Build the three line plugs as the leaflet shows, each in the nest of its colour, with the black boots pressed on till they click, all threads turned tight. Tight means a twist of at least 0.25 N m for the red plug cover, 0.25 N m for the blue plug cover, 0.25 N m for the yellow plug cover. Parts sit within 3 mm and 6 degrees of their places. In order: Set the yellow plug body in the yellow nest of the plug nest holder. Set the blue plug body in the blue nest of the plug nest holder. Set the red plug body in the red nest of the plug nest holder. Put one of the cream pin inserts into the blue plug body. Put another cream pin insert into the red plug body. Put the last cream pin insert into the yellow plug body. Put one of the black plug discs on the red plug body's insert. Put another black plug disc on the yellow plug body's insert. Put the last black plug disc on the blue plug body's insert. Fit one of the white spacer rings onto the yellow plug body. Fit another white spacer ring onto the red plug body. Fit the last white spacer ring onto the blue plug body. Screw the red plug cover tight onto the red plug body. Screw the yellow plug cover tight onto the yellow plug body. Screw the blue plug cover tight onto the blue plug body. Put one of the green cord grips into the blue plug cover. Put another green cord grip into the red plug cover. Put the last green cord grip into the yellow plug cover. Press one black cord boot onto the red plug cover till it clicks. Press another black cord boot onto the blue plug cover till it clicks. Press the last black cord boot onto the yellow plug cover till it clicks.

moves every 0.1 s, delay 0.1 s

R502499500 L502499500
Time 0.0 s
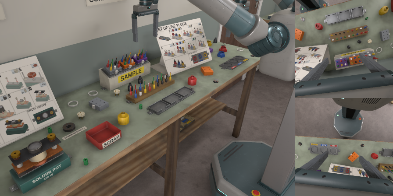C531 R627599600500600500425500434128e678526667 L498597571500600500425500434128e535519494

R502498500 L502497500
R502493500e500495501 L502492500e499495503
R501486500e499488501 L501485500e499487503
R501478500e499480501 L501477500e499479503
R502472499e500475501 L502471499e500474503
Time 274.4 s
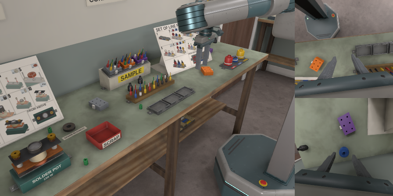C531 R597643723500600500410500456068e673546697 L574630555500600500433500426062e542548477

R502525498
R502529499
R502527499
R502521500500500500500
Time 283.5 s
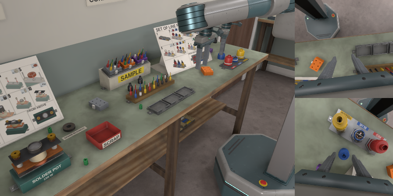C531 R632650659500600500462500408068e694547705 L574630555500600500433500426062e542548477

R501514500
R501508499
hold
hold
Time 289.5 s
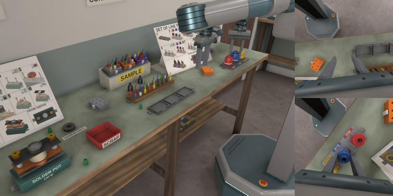C531 R649648640500600500406500534049e703568703 L574630555500600500433500426062e542548477

R501502499500580500500e512527493
R501502499500580501500
R501502499500580501500
R500502499500580501500e511527490
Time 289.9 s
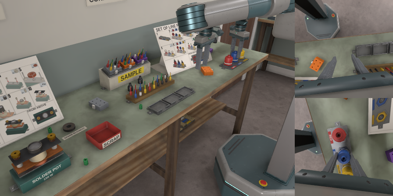C531 R649648640500600501467499594049e707576701 L574630555500600500433500426062e542548478

R500502500500580501500
R500502500500580500500
R500502500500581500500
R500502500500581501500e510528486
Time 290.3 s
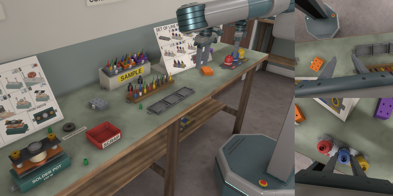C531 R649648639500600500552500586049e710585697 L574630555500600500433500426062e542548478

R500502500500580501500
R500502500500580501500
R500502500500579500500
R500502500500572500500
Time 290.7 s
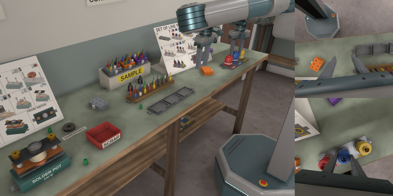C531 R649648639500600500599500514049e713594693 L574630555500600500433500426062e542548478

R501501500500561500500e506522484
R501501500500541500500
R501501500500523500511
hold
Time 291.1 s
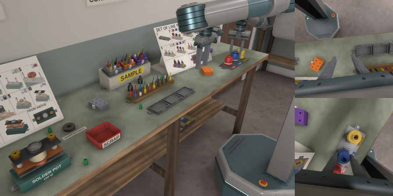C531 R649648639500600500589500454054e715601688 L574630555500600500433500426062e542548478

R501501500500501500500
R501499500500485500500
R501499500500468500500
R501499500500449500500
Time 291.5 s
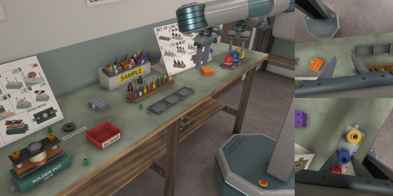C531 R649648639500600500588500453060e715602687 L574630555500600500433500426062e542548478

R501499500500436500500e494474518
R501499500500427500500
R501499500500424500500
R501499500499423500500
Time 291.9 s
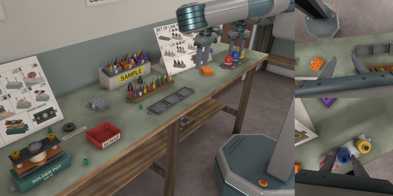C531 R649648640500600501597499526060e713595692 L574630555500600500433500426062e542548478

R502499500499423500500
R502499500499422500500e492471515
R502499500499422500500
R501499500500422500500
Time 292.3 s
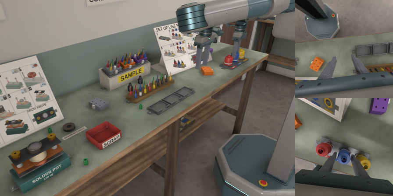C531 R649648639500600501543499590060e710586697 L574630555500600500433500426062e542548478

R501499500500422500500
R501499500500422500500e489472510
R501498500499422500500
R501498500499423499500
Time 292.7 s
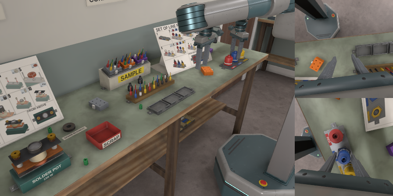C531 R649648640500600501458499591060e707578700 L574630555500600500433500426062e542548478

R501499500500423499500
R501499500500422500500e487473506
R501499500500422500500
R501499500500422500500
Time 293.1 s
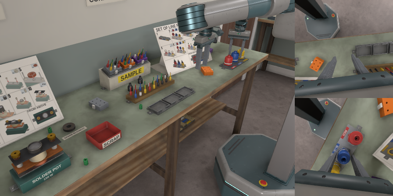C531 R649648640500600501404500527060e703569703 L574630555500600500433500426062e542548478

R501499500500422500500
R502499500500422499500e485472503
R502499500500422499500
R501499500500423499500
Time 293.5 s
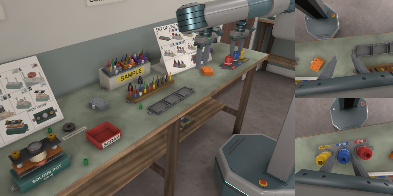C531 R649648639500600501417500443060e699561704 L574630555500600500433500426062e542548478

R501499500499423499500
R501499500500422500500e483471499
R501498500500423500500
R501498500500430500500
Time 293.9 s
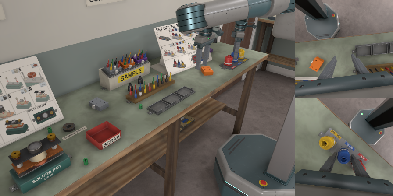C531 R649648639500600500479500402060e694552704 L574630555500600500433500426062e542548478

R501499500500441500500
R502499500500461500500
R502499500500479500500
hold
